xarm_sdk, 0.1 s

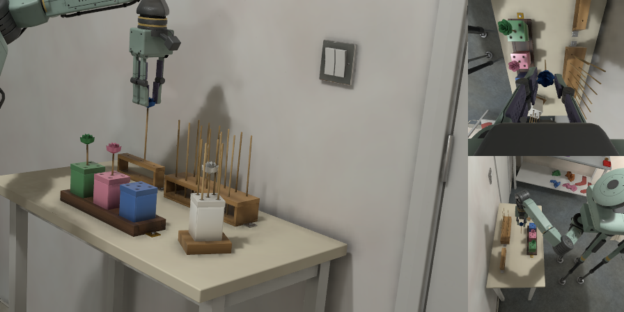R 659 13 259, 2 2 -100, 100 2 2, 31. Base. Camera -317 -1263 520, 68 69 -23, 72 -68 8
arm.set_servo_cartesian([658.6, 13.1, 258.7, 178.9, -1.0, 90.9])
arm.set_gripper_position(220)
base.move(0.0, 0.0, 0.0)

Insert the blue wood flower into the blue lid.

arm.set_servo_cartesian([626.5, -28.2, 256.0, 179.1, -0.4, 90.9])
arm.set_gripper_position(194)
base.move(-0.3, 0.1, 0.0)
